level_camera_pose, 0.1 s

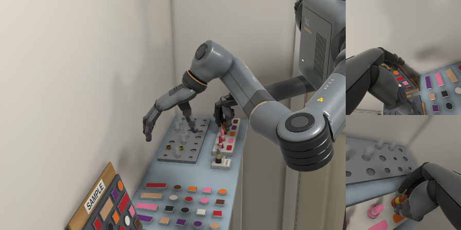R 158 776 1575, 0 100 -1, -46 1 89, 23, tips 16 27 123, 25 67 124, 6 67 124, -13 40 64. L -26 547 1093, 0 100 0, 100 0 6, 96, tips 17 13 122, 29 -106 123, 6 -107 125, -18 -107 121. Base. Camera 821, -2 42 91, 100 4 0
R540694644500600499454501589023t500500500i500500500m500500500r500500500 L493637523500600500600500506096t500500500i500500500m500500500r500500500 B500500500

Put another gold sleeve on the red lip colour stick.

R540689644500600499454501589024r500500502
